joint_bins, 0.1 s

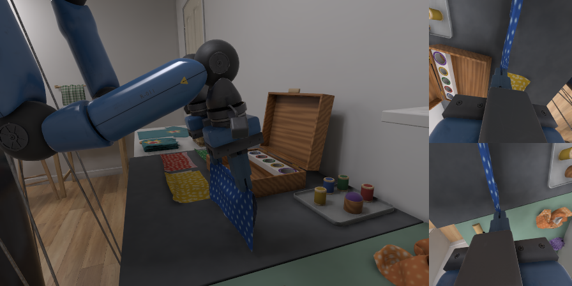R joints 2 6 108 3 -102 -101, 505 -223 146, 20 4 -98, 97 16 20, 2. L joints -39 16 94 -9 -102 -44, 476 -56 146, 20 4 -98, -96 -16 -21, 2. Torso joints 783. Base. Camera 398 -643 332, 12 96 -24, 99 -14 -4

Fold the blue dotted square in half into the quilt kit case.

127 132 124 128 128 129 14 130 131 125 128 129 126 12 128 128 128 128
